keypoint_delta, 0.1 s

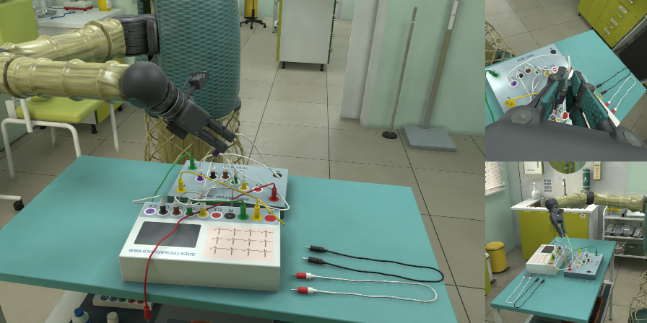R -40 420 873, 61 68 41, 56 0 -83, 12. Camera 664, 1 48 88, 100 -2 0

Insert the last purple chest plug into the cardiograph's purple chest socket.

R431513494543476473523476489
